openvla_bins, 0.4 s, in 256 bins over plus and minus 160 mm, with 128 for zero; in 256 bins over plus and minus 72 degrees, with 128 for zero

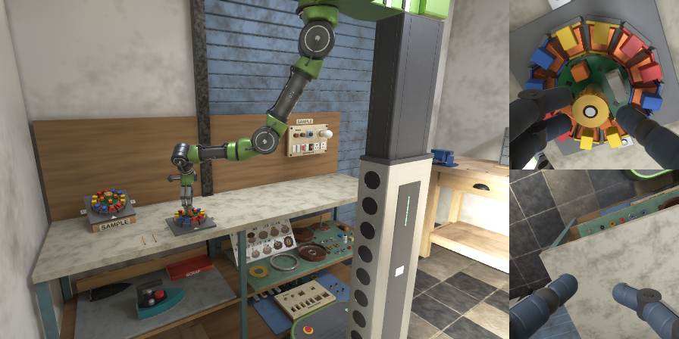R 731 -165 1524, 0 97 23, -96 7 -26, 66, tips 0 -21 146, 12 104 128, -12 21 147. L -289 150 1204, 1 98 18, -1 -18 98, 33, tips 0 26 145, 12 -25 146, -12 -24 147. Base. Camera 519, -1 -97 -23

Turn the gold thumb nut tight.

128 128 128 128 128 128 133 128 128 128 128 128 128 128 128 128 128 130 126 127 49 110 66 128 128 128 128 128 128 128 128 128 128 128 128
